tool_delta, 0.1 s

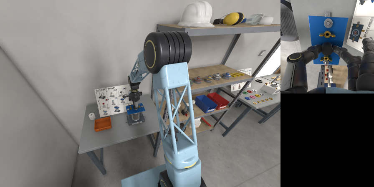R -47 660 661, 0 100 0, -28 0 96, 25, tips 0 -26 175, 30 104 172, 0 23 178, -30 104 172. Camera 1656, 0 61 79, 100 0 0

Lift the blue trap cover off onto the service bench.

R500500482500500500485t500518493i500496503m500472488r500495503
